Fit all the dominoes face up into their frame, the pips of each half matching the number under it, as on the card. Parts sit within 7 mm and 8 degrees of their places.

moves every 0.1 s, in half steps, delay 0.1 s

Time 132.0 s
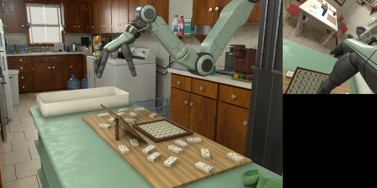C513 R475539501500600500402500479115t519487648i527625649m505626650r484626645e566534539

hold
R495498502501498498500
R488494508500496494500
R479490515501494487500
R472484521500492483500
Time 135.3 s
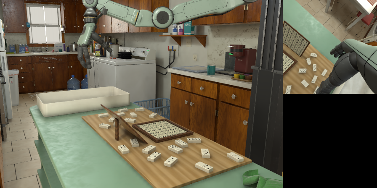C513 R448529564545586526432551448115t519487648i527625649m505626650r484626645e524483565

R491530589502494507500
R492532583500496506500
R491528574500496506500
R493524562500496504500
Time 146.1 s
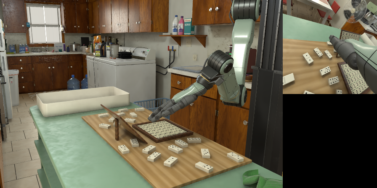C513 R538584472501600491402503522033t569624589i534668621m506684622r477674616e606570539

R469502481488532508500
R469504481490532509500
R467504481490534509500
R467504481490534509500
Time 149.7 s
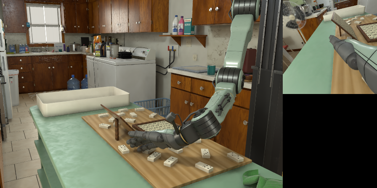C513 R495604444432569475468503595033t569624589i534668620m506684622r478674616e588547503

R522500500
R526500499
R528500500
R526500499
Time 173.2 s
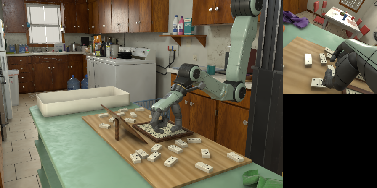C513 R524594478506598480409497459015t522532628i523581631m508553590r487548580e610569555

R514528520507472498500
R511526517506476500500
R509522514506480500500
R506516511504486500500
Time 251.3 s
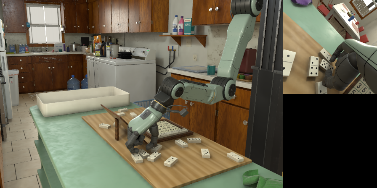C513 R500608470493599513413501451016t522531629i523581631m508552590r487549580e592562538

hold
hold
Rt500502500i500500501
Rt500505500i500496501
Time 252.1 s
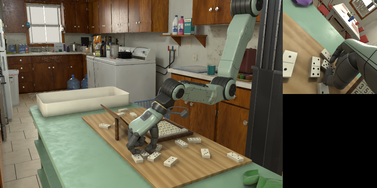C513 R500609469493599512413500451009t522536629i524576629m508552590r487549580e592562538

Rt500502500i500496501
Rt500502500i500496501
Rt500503500i500502501
Rt500503500
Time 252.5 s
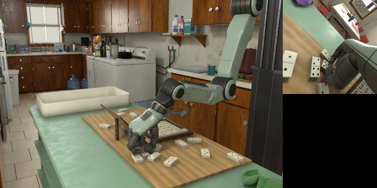C513 R500609469493599512413500451004t522538629i524572630m508552590r487549580e592562538

Rt500504500
hold
Rt500504500
hold
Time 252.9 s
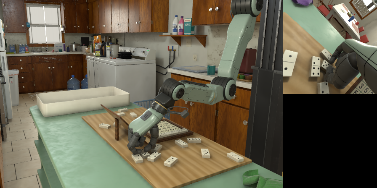C513 R500609470493599512413500451001t522542629i524573629m508552590r487548580e592562538

Rt500503500
Rt500503500
hold
Rt500503500
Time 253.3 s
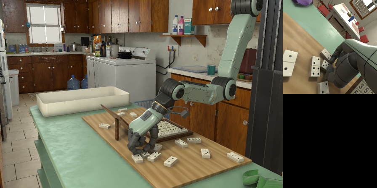C513 R500609470493599512413500451000t522546628i524573629m508552590r487549580e592562538

hold
Rt500503500
Rt500499500i499500501
Rt500501499i500498500m500500497r500500498
Rt500502498i500496499m500499496r500500496
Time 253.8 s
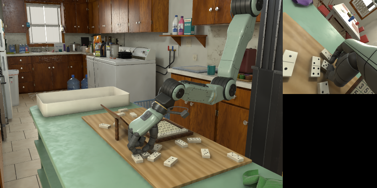C513 R500609470493599512413500451000t522549628i524573629m508552590r487548580e592562538

hold
Rt501502499i500498500m500500496r500500496
Rm500500496r500500497
Ri500500501m500500496r500500497
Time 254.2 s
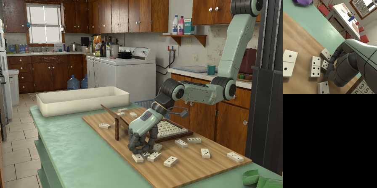C513 R500609470493599513413500451000t523551627i525569628m508552585r487549575e592562538

Rt500501500m500500496r500501497
Ri500499501m500500496r500501497
Rm500500496r500501497
Rt500501500m500501497r500501497
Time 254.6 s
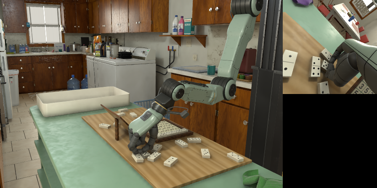C513 R500609470493599513413500451000t523551627i525568628m508552579r487550571e592562538

Rt500502500m500501498r500501497
R501502503m500501498r500501498
R501490503i500499500m500501498r500501498
R501474503500498500500t500499500i500501501m500501500r500501500
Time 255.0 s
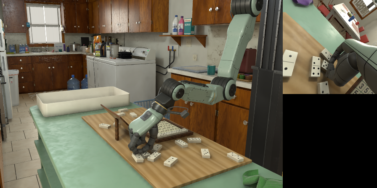C513 R501609470493599513413500451000t523552627i525569629m508553576r486551568e592562538

R505462510500490500500t500500501m500500503r500500502
R509460521500482500500i500500501m500499505r500499504
R514466529500474500500t500502499i500498499
R517476534501470498500t500503498i500497499m500501500r499500500
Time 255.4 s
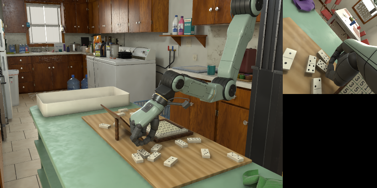C513 R502601473491599512419500442000t522552628i525569630m508553580r487551570e593563540

R516486536501466498500m500501497r500501498
R517494539500464500500t500501500i500499500r500501497
R517496539500464500500t500500501m500499500r501500500
R519498540501466498500m500499502r500499502
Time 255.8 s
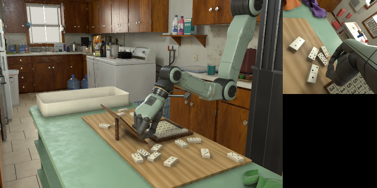C513 R506598481488599509437500423000t522552628i525568630m508554577r486551569e596565547

R517498539501466498500t500501500m500499503r500499503
R517500539501464498500m500500503r500499503
R518498537501464498500
R518500537501464498500
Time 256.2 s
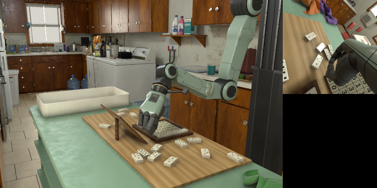C513 R510597489487599506460500408000t522552628i525568630m508553581r487550572e598566552

R519502540501464498500m500500501
R519502540501466498500
R517502539500466500500
R517502539501464498500
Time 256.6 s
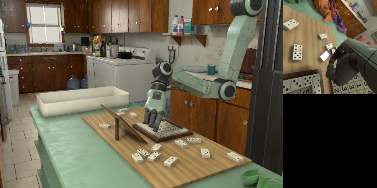C513 R514597498485599502487500401000t522552628i525568630m508553582r487550573e598567555

R519504540503464499500
R517504539503464499500
R520506538503464499500
R518506537501466498500
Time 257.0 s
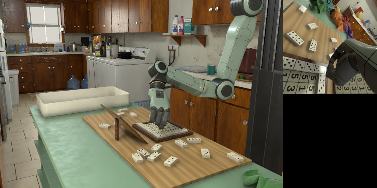C513 R518598506485599498515501401000t522552628i525568630m508553582r487550573e597566557

R516506536501468498500
R515508534503472499500
R513510527503476499500
R509510521501480498500
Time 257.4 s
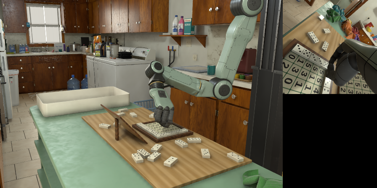C513 R522600514486599495538501408000t522552628i525568630m508553582r487550573e595566558

R506512517501484498500
R506512513503488499500
hold
R501502503
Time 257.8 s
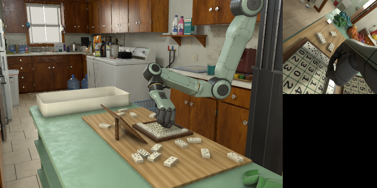C513 R524602517487599494548501412000t522552628i525568630m508553582r487550573e594566559

R500502500500500500500
hold
R499498497
R495490492501504503500t500496500i500502500m500500502r500499502
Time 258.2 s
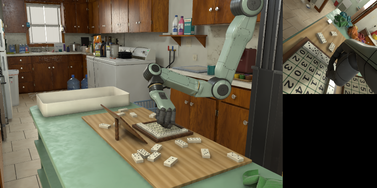C513 R523602517487599494548501413000t522552628i525568630m508553582r487550573e594566559

R489480483502508505500t500487501i499508501m500499504r500499505
R485468473503512508500t500481501i498512501m500498505r500499506
R480460462505518508500t500483501m499500506r500499505
R473454453506522511500t500490501r500500503
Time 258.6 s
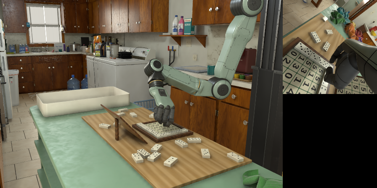C513 R520597513482598497541505409008t522537629i523578631m508551586r487549578e593565558

R469448447506524513500t500497499
R467444442507528516500
R467446442509528514500t500500499
R468450445508526512500
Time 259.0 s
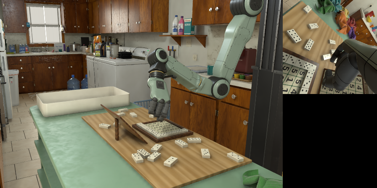C513 R513585501473596508522514403015t522532629i523581631m508552590r487549580e589564552

R472458451506524511500
R477466459506520511500
R481472467505516508500
R484480475504512506500
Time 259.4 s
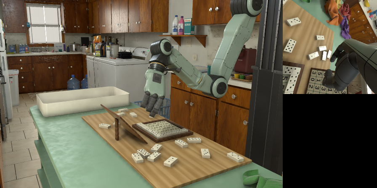C513 R507576491468593519503521402016t522532628i523581631m508552590r487549580e584561545

R488486480502508505500
R495492492501504503500
hold
hold
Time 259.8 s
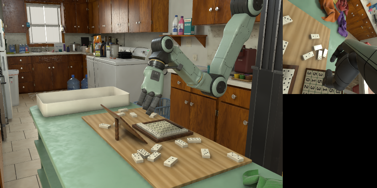C513 R505573488467592523497523403016t522532628i523581631m508552590r487549580e582559541

hold
R498496506503502499500
R493490512504504500500
R490484520506506500500
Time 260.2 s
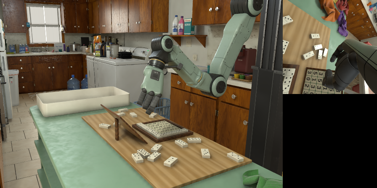C513 R504573489468591524496524403016t522532629i523581631m508552590r487549580e582559541

R491484522507508498500
R491486518507508498500
R492490514
R496496509503502499500
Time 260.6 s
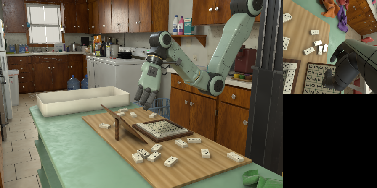C513 R502569494469590530491529405016t522532629i523581631m508552590r487549580e579557540

hold
R500500500
hold
R500500500500502500500
R499504497500506500500
